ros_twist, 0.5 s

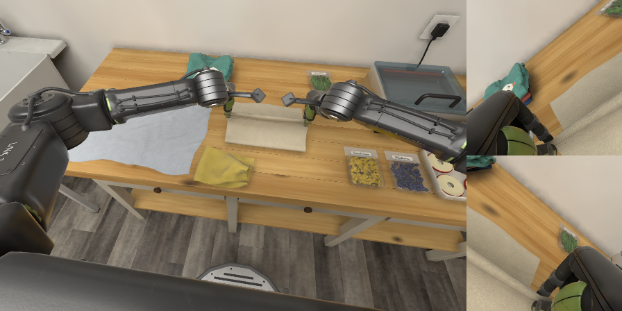R 587 -146 934, 9 0 -100, 100 -1 9, 0, tips 14 37 125, 17 50 125, 6 45 63, -10 43 56, -22 42 51. L 586 93 936, 9 -1 -100, -100 -1 -9, 0, tips 15 -38 125, 16 -52 126, 6 -45 63, -10 -43 56, -22 -41 51. Base. Head 8 56. Camera 107 10 1427, 54 8 -83, 14 -99 0

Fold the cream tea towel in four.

right_twist: {linear: {x: 0.078, y: 0.000, z: -0.044}, angular: {x: 0.00, y: 0.19, z: 0.00}}
right_gripper: {position: 0.001}
right_thumb: {thumb_x: 0.000, thumb_y: 0.000, thumb_z: 0.000}
right_index: {index_x: 0.000, index_y: 0.000, index_z: 0.000}
right_middle: {middle_x: 0.000, middle_y: 0.000, middle_z: 0.000}
right_ring: {ring_x: 0.000, ring_y: 0.000, ring_z: 0.000}
right_little: {little_x: 0.000, little_y: 0.000, little_z: 0.000}
left_twist: {linear: {x: 0.078, y: -0.001, z: -0.043}, angular: {x: -0.02, y: 0.19, z: 0.02}}
left_gripper: {position: 0.000}
left_thumb: {thumb_x: 0.000, thumb_y: 0.000, thumb_z: 0.000}
left_index: {index_x: 0.000, index_y: 0.000, index_z: 0.000}
left_middle: {middle_x: 0.000, middle_y: 0.000, middle_z: 0.000}
left_ring: {ring_x: 0.000, ring_y: 0.000, ring_z: 0.000}
left_little: {little_x: 0.000, little_y: 0.000, little_z: 0.000}
cmd_vel: {linear: {x: 0.000, y: 0.000}, angular: {z: 0.000}}
head: {pan: 0.00, tilt: 0.00}
